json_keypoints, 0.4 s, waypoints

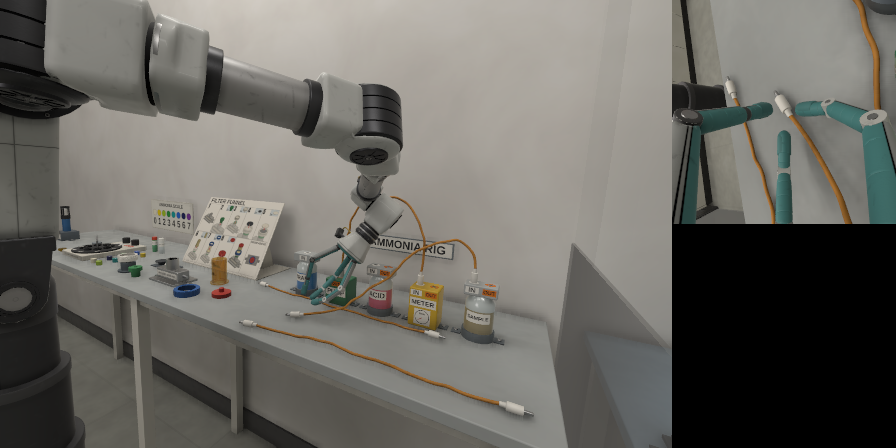R 533 -111 57, -48 44 -76, 56 -52 -65, 28, tips 0 -20 199, 18 10 199, -18 11 199. Base. Camera -37 -650 358, 77 62 -14, 63 -77 3
{"arm": {"points": [589.7, -164.1, 148.7, 519.2, -98.8, 72.9, 546.1, -123.9, 41.7], "thumb": [0.0, -20.3, 199.2], "index": [17.7, 10.3, 199.2], "middle": [-18.0, 10.6, 198.8]}, "base": [0.0, 0.0, 0.000]}

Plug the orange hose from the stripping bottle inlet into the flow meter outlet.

{"arm": {"points": [563.7, -159.4, 103.9, 496.9, -87.1, 31.2, 521.5, -113.1, -1.2], "thumb": [0.0, -20.1, 199.2], "index": [17.8, 10.4, 199.2], "middle": [-17.5, 10.5, 198.8]}, "base": [0.0, 0.2, 0.000]}
